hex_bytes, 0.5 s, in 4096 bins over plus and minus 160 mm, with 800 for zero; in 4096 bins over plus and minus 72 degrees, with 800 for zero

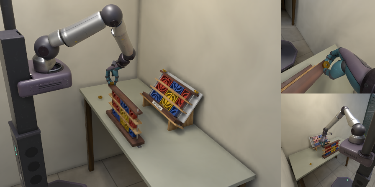R -145 735 1588, 1 100 0, -81 1 58, 20, tips 14 29 124, 24 65 125, 5 63 124, -10 40 59, -21 40 54. Base. Camera 960, 2 45 89, 100 -4 0

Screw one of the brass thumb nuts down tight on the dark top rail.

80C7FB7FD7FE80FDA6F228008008008008008008008008007FB8117E47FA80F7EA800800800
